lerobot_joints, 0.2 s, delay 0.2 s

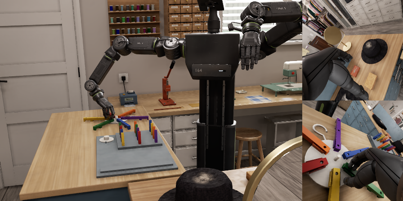R joints 52 102 -113 74 159 -66 -147, 157 -572 32, 0 1 -100, 22 98 1, 25, tips 13 20 105, 20 58 105, 5 58 105, -8 34 56, -18 33 50. L joints 134 46 -117 107 88 -68 60, 538 187 394, 0 0 -100, -100 0 0, 81, tips 13 10 103, 18 -89 104, 3 -90 105, -11 -90 102, -24 -88 86. Torso joints 872. Base. Camera 1707 244 557, -91 -33 -24, -33 94 -4
{"right_j1.pos": 52.4, "right_j2.pos": 101.6, "right_j3.pos": -112.9, "right_j4.pos": 73.6, "right_j5.pos": 159.3, "right_j6.pos": -66.1, "right_j7.pos": -146.7, "right_grip.pos": 31, "right_thumb_x.pos": 13.0, "right_thumb_y.pos": 19.7, "right_thumb_z.pos": 104.8, "right_index_x.pos": 19.8, "right_index_y.pos": 57.7, "right_index_z.pos": 104.7, "right_middle_x.pos": 5.5, "right_middle_y.pos": 57.6, "right_middle_z.pos": 104.6, "right_ring_x.pos": -8.4, "right_ring_y.pos": 33.8, "right_ring_z.pos": 55.7, "right_little_x.pos": -18.0, "right_little_y.pos": 32.8, "right_little_z.pos": 50.3, "left_j1.pos": 133.9, "left_j2.pos": 46.5, "left_j3.pos": -116.5, "left_j4.pos": 107.0, "left_j5.pos": 88.3, "left_j6.pos": -68.0, "left_j7.pos": 59.8, "left_grip.pos": 100, "left_thumb_x.pos": 12.6, "left_thumb_y.pos": 10.4, "left_thumb_z.pos": 103.3, "left_index_x.pos": 17.7, "left_index_y.pos": -89.0, "left_index_z.pos": 104.3, "left_middle_x.pos": 3.3, "left_middle_y.pos": -89.5, "left_middle_z.pos": 105.2, "left_ring_x.pos": -10.5, "left_ring_y.pos": -90.1, "left_ring_z.pos": 102.1, "left_little_x.pos": -23.7, "left_little_y.pos": -87.9, "left_little_z.pos": 85.7, "t1.pos": 872.3, "forward.pos": 0.0, "left.pos": 0.0, "turn_left.pos": 0.0}

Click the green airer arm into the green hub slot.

{"right_j1.pos": 52.2, "right_j2.pos": 101.6, "right_j3.pos": -112.9, "right_j4.pos": 74.1, "right_j5.pos": 158.7, "right_j6.pos": -64.7, "right_j7.pos": -146.6, "right_grip.pos": 36, "right_thumb_x.pos": 12.9, "right_thumb_y.pos": 19.9, "right_thumb_z.pos": 104.8, "right_index_x.pos": 19.8, "right_index_y.pos": 60.7, "right_index_z.pos": 106.7, "right_middle_x.pos": 6.3, "right_middle_y.pos": 61.0, "right_middle_z.pos": 106.1, "right_ring_x.pos": -8.4, "right_ring_y.pos": 33.9, "right_ring_z.pos": 55.7, "right_little_x.pos": -17.3, "right_little_y.pos": 32.5, "right_little_z.pos": 49.9, "left_j1.pos": 133.9, "left_j2.pos": 46.2, "left_j3.pos": -116.4, "left_j4.pos": 106.8, "left_j5.pos": 88.5, "left_j6.pos": -68.2, "left_j7.pos": 59.7, "left_grip.pos": 100, "left_thumb_x.pos": 12.6, "left_thumb_y.pos": 10.4, "left_thumb_z.pos": 103.3, "left_index_x.pos": 17.7, "left_index_y.pos": -89.0, "left_index_z.pos": 104.3, "left_middle_x.pos": 3.3, "left_middle_y.pos": -89.5, "left_middle_z.pos": 105.2, "left_ring_x.pos": -10.5, "left_ring_y.pos": -90.1, "left_ring_z.pos": 102.1, "left_little_x.pos": -23.7, "left_little_y.pos": -87.9, "left_little_z.pos": 85.7, "t1.pos": 871.6, "forward.pos": -0.1, "left.pos": -0.2, "turn_left.pos": 0.0}
